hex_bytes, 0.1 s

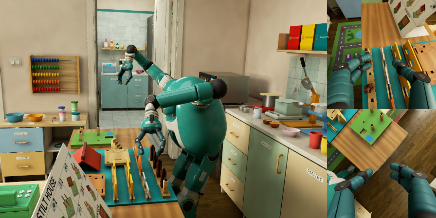R -268 257 2007, -20 93 -32, -82 2 57, 38, tips 0 -28 145, 12 27 147, -12 27 146. L -41 420 1124, 1 72 -70, -100 2 0, 48, tips 0 33 146, 12 -32 146, -12 -32 147. Base. Camera 578, 1 21 98, 100 -3 0

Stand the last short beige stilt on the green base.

800800800800800800B308008008008008008008008008008897578C486E806798A02800800800800800800800800800800800800
